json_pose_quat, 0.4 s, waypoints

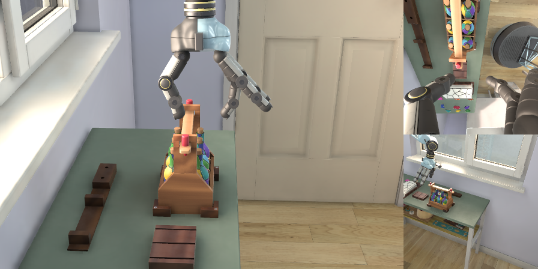R 655 -94 258, -4 16 -99, -100 -2 4, 69, tips 0 -47 176, 30 123 159, 0 45 178, -30 122 160. Base. Camera 605 906 670, 5 -90 -42, -100 -5 1
{"arm": {"position": [0.655, -0.094, 0.258], "rotation": [0.042, -0.709, 0.700, 0.073], "gripper": 0.069, "thumb": [0.000, -0.047, 0.176], "index": [0.030, 0.123, 0.159], "middle": [0.000, 0.045, 0.178], "ring": [-0.030, 0.122, 0.160]}, "base": [0.000, 0.000, 0.000]}

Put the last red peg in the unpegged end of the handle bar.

{"arm": {"position": [0.621, -0.097, 0.290], "rotation": [-0.036, -0.712, 0.701, -0.016], "gripper": 0.070, "thumb": [0.000, -0.048, 0.176], "index": [0.030, 0.126, 0.156], "middle": [0.000, 0.046, 0.178], "ring": [-0.030, 0.125, 0.157]}}
